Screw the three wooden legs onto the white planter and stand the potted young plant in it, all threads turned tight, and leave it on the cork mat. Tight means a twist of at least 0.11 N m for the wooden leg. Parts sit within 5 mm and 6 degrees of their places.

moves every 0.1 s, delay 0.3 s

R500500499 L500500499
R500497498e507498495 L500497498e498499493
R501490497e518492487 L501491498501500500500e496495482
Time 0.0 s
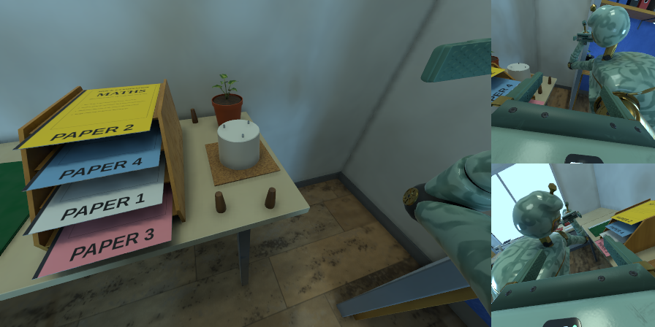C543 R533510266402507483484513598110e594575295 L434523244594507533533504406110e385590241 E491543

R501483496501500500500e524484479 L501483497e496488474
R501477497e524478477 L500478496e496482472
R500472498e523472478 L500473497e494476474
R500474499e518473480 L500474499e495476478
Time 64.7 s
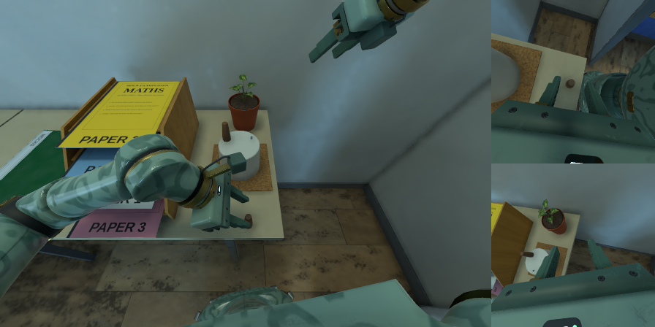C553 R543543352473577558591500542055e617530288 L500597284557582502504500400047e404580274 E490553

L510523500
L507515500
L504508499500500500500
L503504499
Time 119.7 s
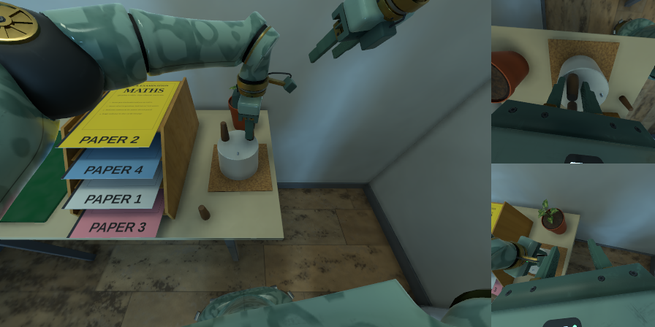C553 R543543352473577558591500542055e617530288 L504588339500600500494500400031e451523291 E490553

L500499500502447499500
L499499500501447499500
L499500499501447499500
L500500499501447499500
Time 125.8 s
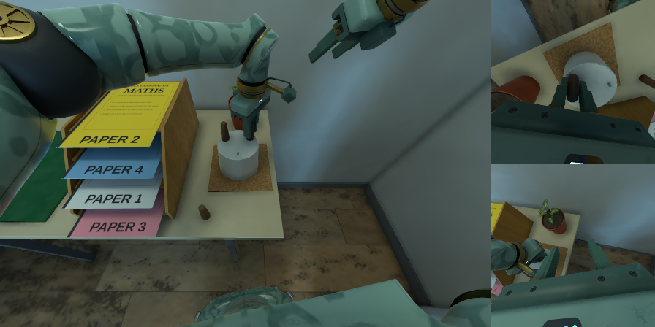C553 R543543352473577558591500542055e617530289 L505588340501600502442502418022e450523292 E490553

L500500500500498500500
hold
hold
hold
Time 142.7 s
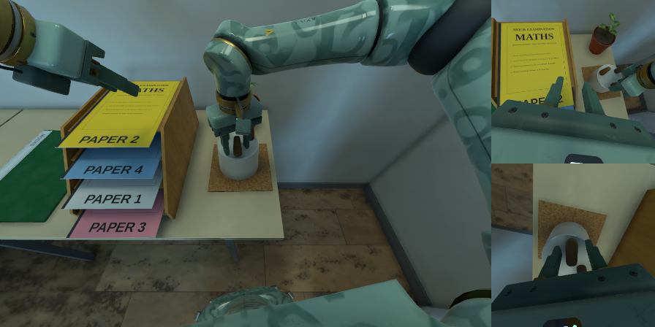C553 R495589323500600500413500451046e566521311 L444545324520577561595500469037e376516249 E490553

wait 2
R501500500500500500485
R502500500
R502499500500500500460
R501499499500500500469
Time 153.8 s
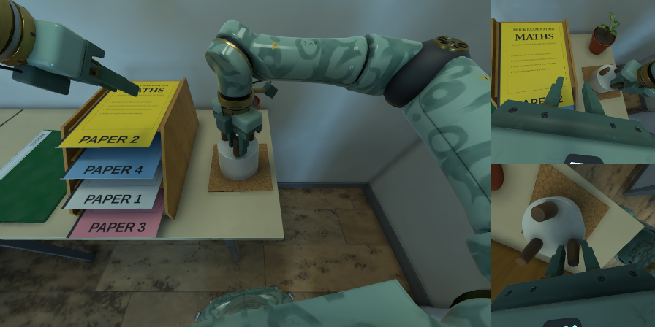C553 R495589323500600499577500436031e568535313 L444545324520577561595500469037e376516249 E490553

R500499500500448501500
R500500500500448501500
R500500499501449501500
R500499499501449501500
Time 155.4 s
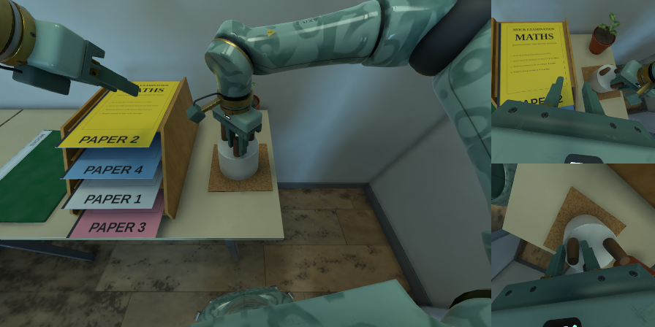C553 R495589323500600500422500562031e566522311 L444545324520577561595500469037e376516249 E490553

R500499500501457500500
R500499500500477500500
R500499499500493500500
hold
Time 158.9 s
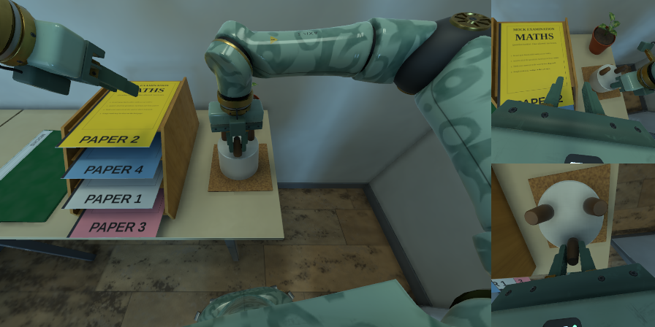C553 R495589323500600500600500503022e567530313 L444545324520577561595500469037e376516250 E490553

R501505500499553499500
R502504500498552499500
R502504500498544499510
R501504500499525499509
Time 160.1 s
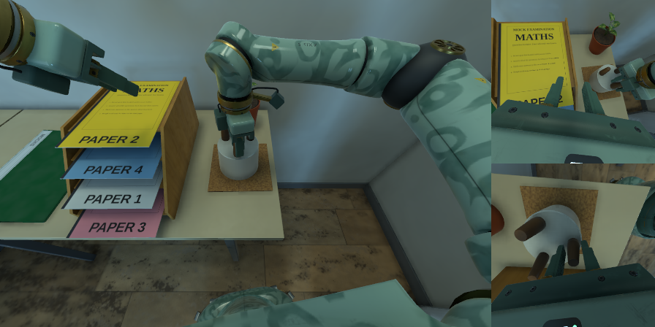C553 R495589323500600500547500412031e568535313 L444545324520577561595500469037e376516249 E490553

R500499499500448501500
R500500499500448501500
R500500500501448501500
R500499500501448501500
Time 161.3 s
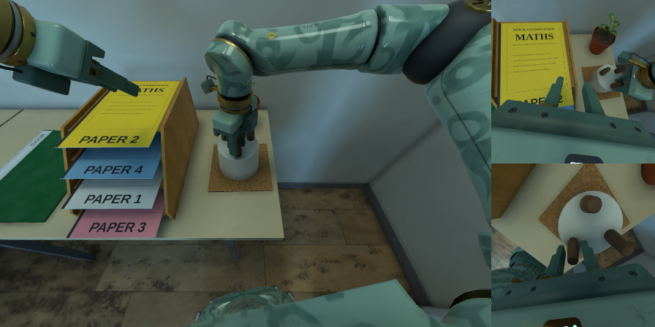C553 R495589323500600500537500593031e567524312 L444545324520577561595500469037e376516249 E490553

R500499500501448500500
R500499499500448501500
R500500499500449501500
R501500500501449501500
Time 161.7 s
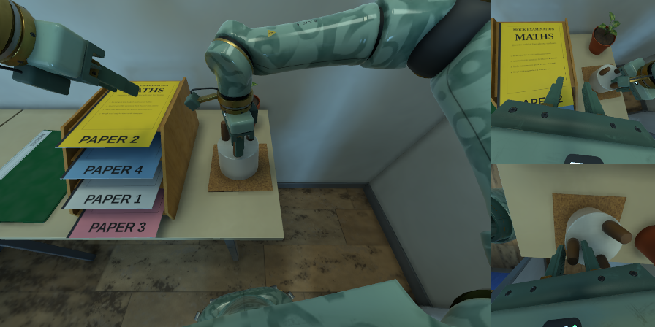C553 R495589323500600500460500592031e566522311 L444545324520577561595500469037e376516249 E490553

R500499499501448500500
R500499499501448500500
R500500500501456500500
R500500500500476500500
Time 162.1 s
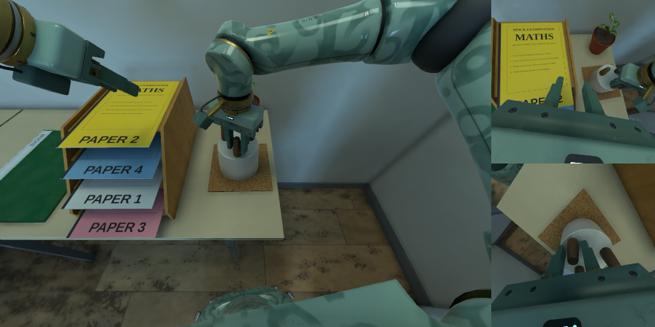C553 R495589323500600500407500537031e566520311 L444545324520577561595500469037e376516249 E490553

R500499499
hold
hold
R500499500500500500469
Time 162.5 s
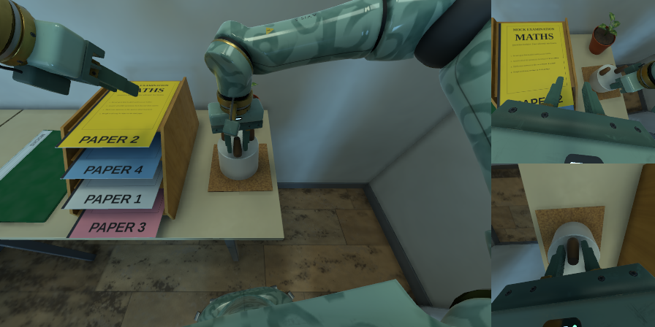C553 R495589323500600500403500477031e565519310 L444545324520577561595500469037e376516249 E490553

hold
hold
R501500499
R501502499
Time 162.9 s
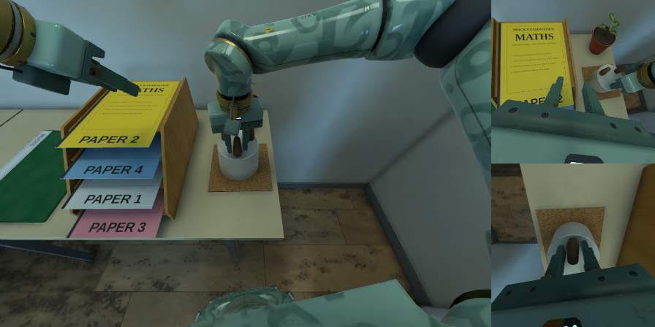C553 R495589323500600500403500477022e565519310 L444545324520577561595500469037e376516249 E490553

R500503499
R500505499
hold
R501504500500509500500
R501504500500529500500
R501504499499545499500
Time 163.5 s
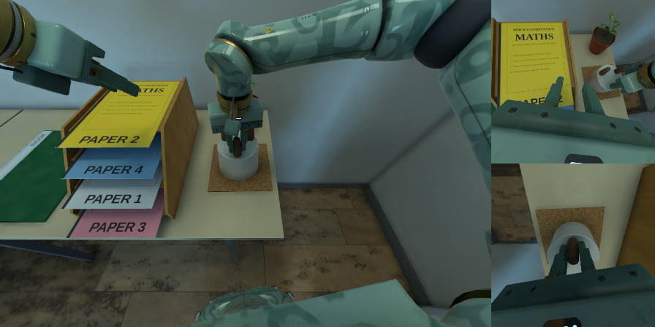C553 R495589323500600500403500477021e565519311 L444545324520577561595500469037e376516250 E490553

R501504499499551499500
R501504499499552499500
R501504499499553499500
R501504499499553499500
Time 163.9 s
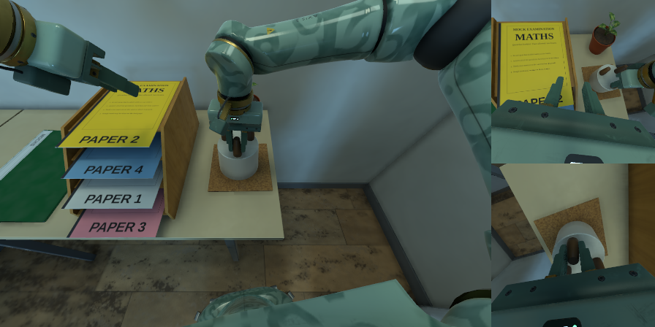C553 R495589323500600500401500515021e566520311 L444545324520577561595500469037e376516250 E490553

R501504499498553499500
R501504499498552499500
R501504500498552499500
R501504500498553499500
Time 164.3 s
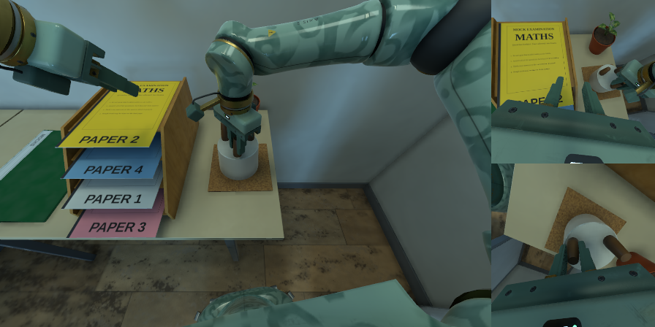C553 R495589323500600501441499581021e566521311 L444545324520577561595500469037e376516250 E490553

R501504500499553499500
R501504500499553499500
R501504500498552500500
R501505500499552500500
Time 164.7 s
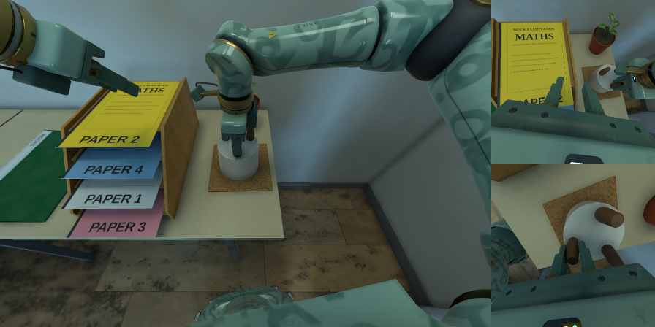C553 R495589323500600500515500599022e567524312 L444545324520577561595500469037e376516250 E490553

R501504500499553500500
R501504500498553500500
R501505500498553500500
R501505500499553500500
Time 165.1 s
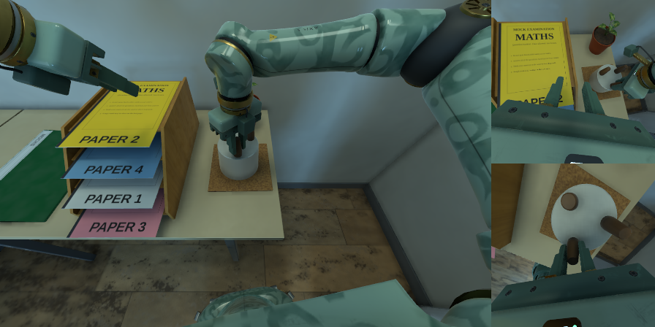C553 R495589323500600501581500559021e567526312 L444545324520577561595500469037e376516250 E490553

R501505500499553500500
R501504500498552499500
R502504500498552499500
R502505500499553499500
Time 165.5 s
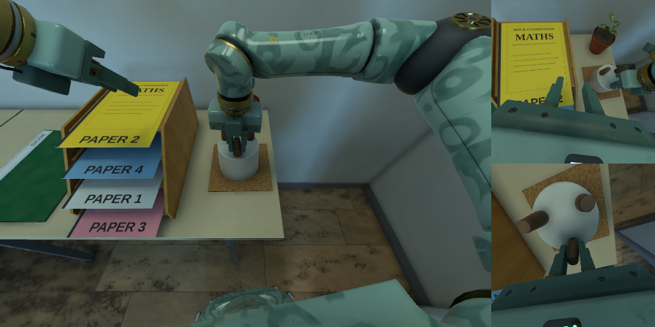C553 R495589323500600501599500483021e567530313 L444545324520577561595500469037e376516250 E490553

R502505500499553499500
R502505500499545499510
R502505500499524499500
R501503500499508499500
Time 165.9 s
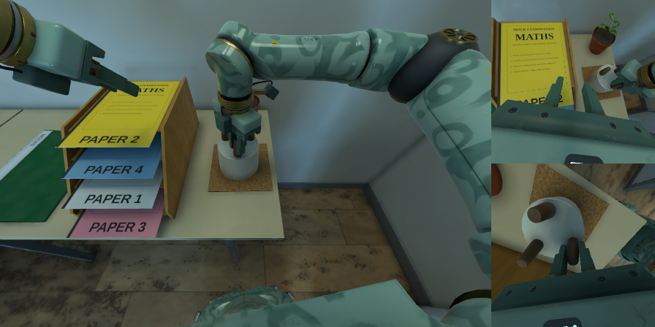C553 R495589323499600500558501419021e568534313 L444545324520577561595500469037e376516250 E490553

R500497499
R499495499500492500500
R500496499500471501500
R500498500501454501500
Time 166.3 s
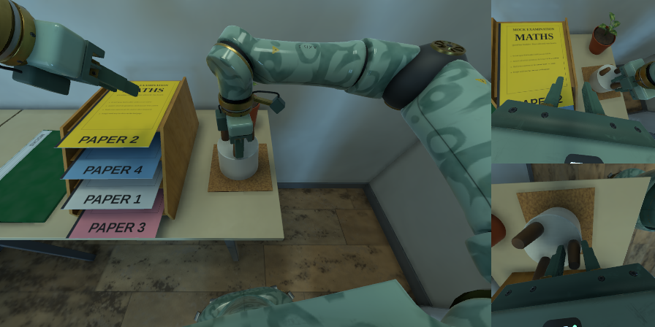C553 R495590323500600500520500402031e568536313 L444545324520577561595500469037e376516249 E490553

R500498500501449500500
R500499499501449500500
R500499499500448501500
R500499499500448501500
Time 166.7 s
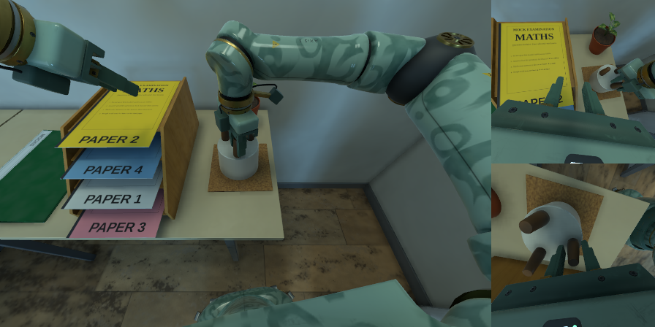C553 R495589323500600500556500417031e568534313 L444545324520577561595500469037e376516249 E490553

R500499500501448501500
R500500499501449501500
R500499499501448501500
R500500500501448500500
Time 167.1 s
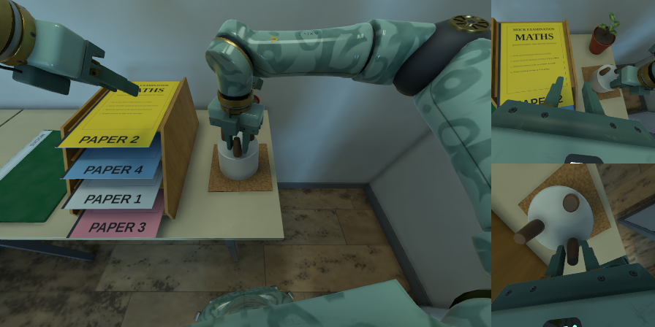C553 R495589323500600499598500481031e567529313 L444545324520577561595500469037e376516249 E490553

R500499500501448500500
R500499499501449501500
R500499499500449501500
R501500500500448500500
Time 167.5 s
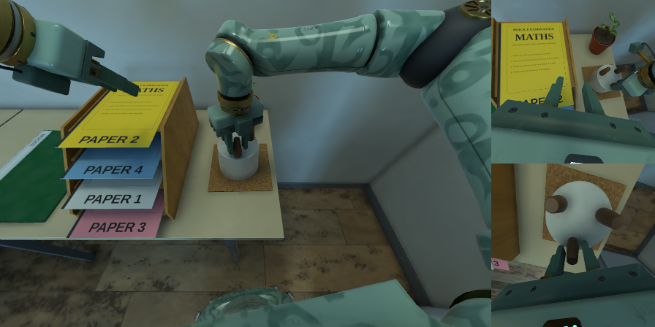C553 R495589323500600500583500556031e567526312 L444545324520577561595500469037e376516249 E490553

R500500500501448501500
R500499499501448501500
R500499499501449500500
R500500500501448500500
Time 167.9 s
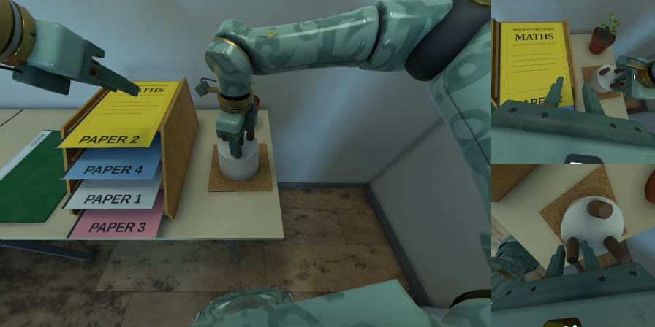C553 R495589323500600500519500598031e566523311 L444545324520577561595500469037e376516249 E490553

R500500500500448501500
R500499499500448501500
R500499499501448501500
R500499499501448500500
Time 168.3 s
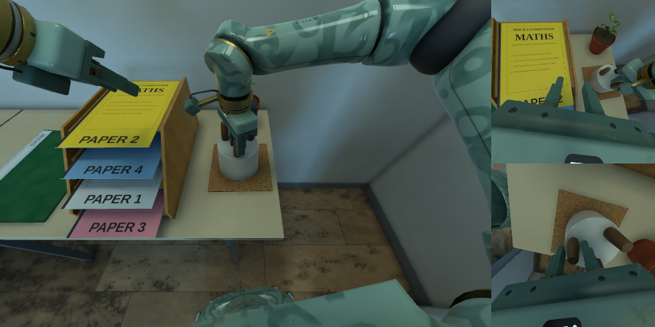C553 R495589323500600500443500582031e566521311 L444545324520577561595500469037e376516249 E490553

R500500500501448500500
R500500500500457500500
R500499499500477500500
R500499499500493500500
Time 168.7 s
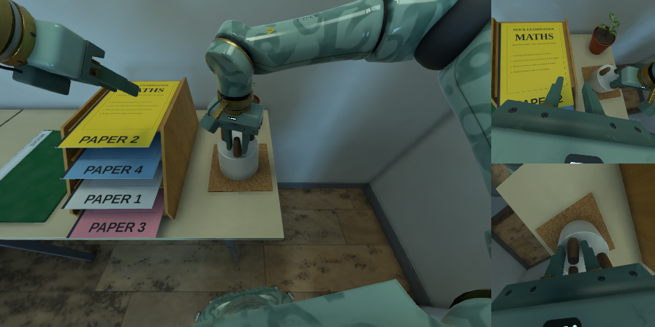C553 R495589323500600500402500517031e566519310 L444545324520577561595500469037e376516249 E490553

hold
hold
R500499500500501500469
hold
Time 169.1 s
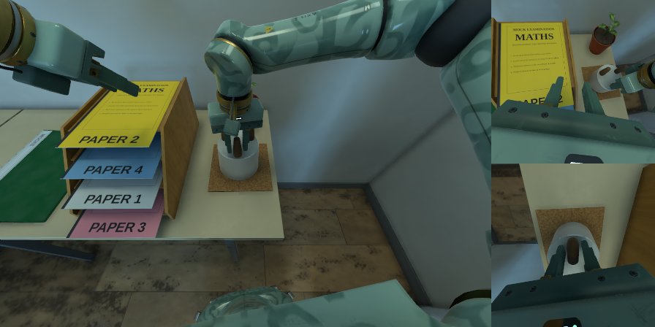C553 R495589323500600500403500477031e565518310 L444545324520577561595500469037e376516249 E490553

hold
R501500499
R501502499
R500504499
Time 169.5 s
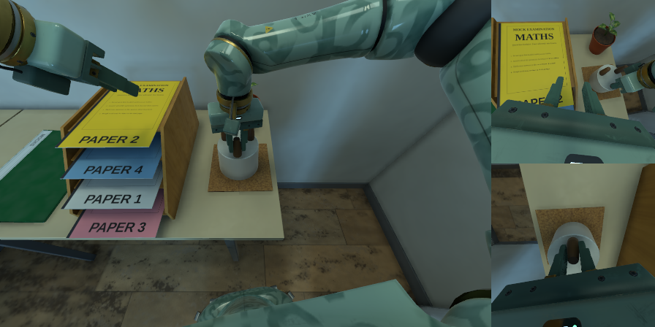C553 R495589323500600499402500478022e565518310 L444545324520577561595500469037e376516249 E490553

R500505500
hold
R501504500500508500500
R501504500500528500500
R501504500500545499500
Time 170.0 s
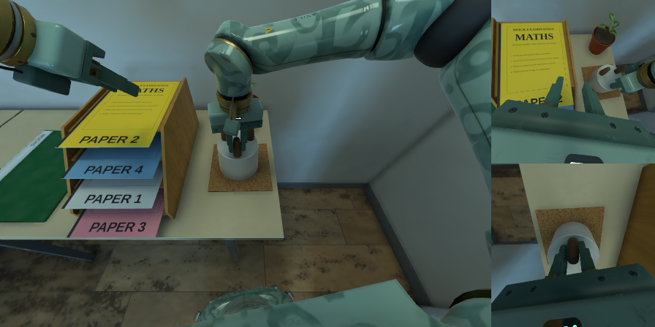C553 R495589324500600500402500478022e565519311 L444545324520577561595500469037e375516250 E490553

R501504500499551499500
R501504500499552499500
R501504500499553499500
R501504500499552499500
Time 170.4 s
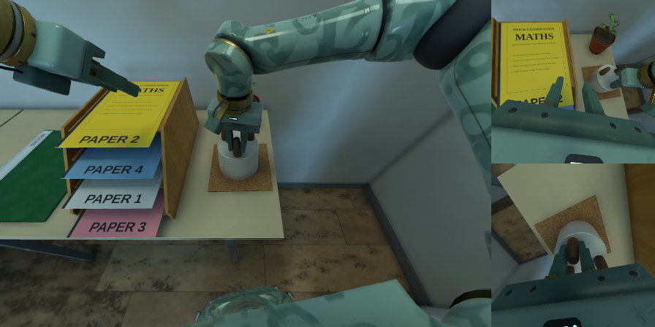C553 R495589323500600500403500525022e566519311 L444545324520577561595500469037e376516250 E490553

R501504500499553499500
R501504500498553499500
R501504500498553499500
R501505500498552499500
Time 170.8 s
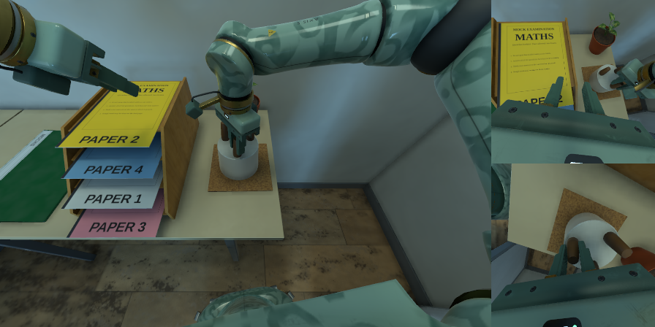C553 R495589323499600501449499586022e566521311 L444545324520577561595500469037e376516250 E490553

R501504500498552499500
R501504500498553499500
R501505500498553500500
R501505500499553500500
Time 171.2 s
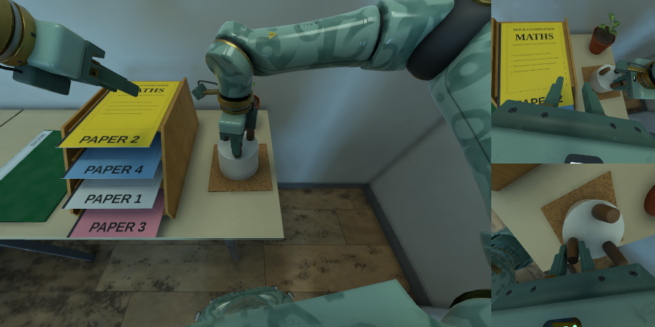C553 R495589323500600501525499597022e567523312 L444545324520577561595500469037e376516250 E490553

R501504500499553499500
R501504500498553500500
R501504500499553500500
R501505500499553499500
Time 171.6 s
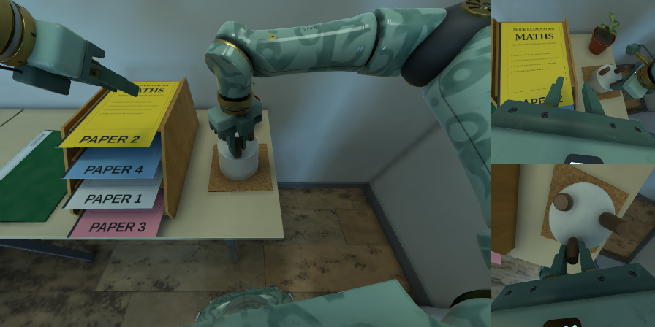C553 R495589323500600501591500541022e567526312 L444545324520577561595500469037e376516250 E490553

R501505500499552499500
R501505500499553499500
R502505500499552499500
R502505500498552499500
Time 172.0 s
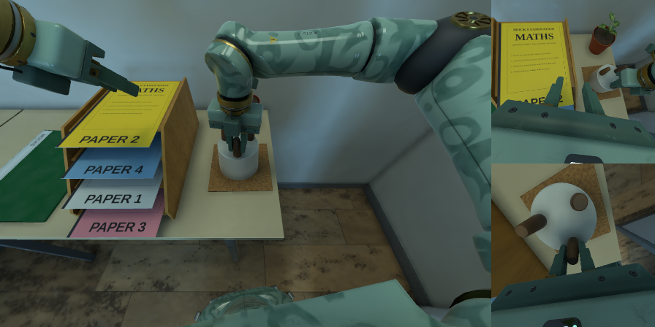C553 R495589323500600500596500473022e567529313 L444545324520577561595500469037e376516250 E490553

R502504500498553499500
R502504500499545499510
R502504500499525499500
hold
